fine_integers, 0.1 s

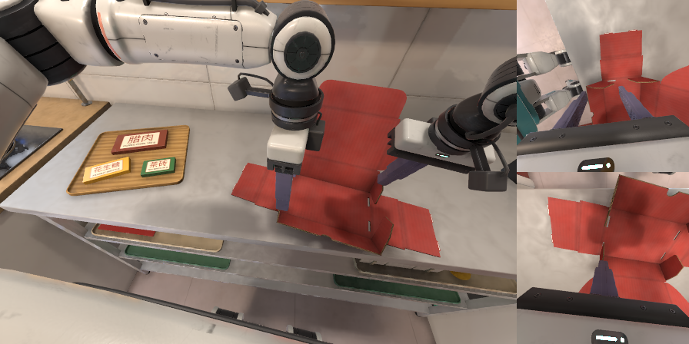R 472 -214 84, 27 6 -96, 8 99 8, 0. L 385 5 109, 0 -6 -100, 100 -9 0, 77. Base. Head 12 50. Camera 142 17 436, 63 13 -76, 20 -98 0
47234,-21368,8424,1310,28645,1014,0,38484,533,10935,22852,20956,-589,7651,0,0,0,2011,8728

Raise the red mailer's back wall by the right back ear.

47205,-21672,6527,1362,28716,890,30,38896,515,10135,22945,20858,-592,7651,2,0,1,2007,8725
